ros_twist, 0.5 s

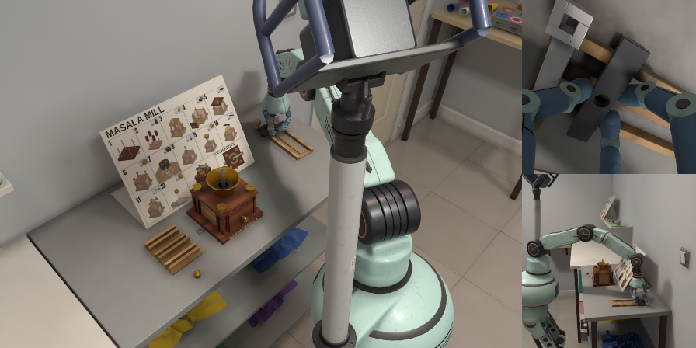R 587 -304 22, 0 -1 -100, -100 8 0, 23, tips 0 -24 146, 13 10 145, -15 10 144. Base. Camera -315 669 1049, 51 -52 -68, -70 -72 2

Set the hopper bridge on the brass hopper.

twist: {linear: {x: -0.002, y: 0.003, z: 0.076}, angular: {x: 0.00, y: 0.00, z: 0.28}}
gripper: {position: 0.008}
thumb: {thumb_x: 0.000, thumb_y: 0.000, thumb_z: 0.000}
index: {index_x: 0.006, index_y: -0.003, index_z: 0.002}
middle: {middle_x: -0.002, middle_y: -0.002, middle_z: 0.000}
cmd_vel: {linear: {x: 0.000, y: 0.000}, angular: {z: 0.000}}
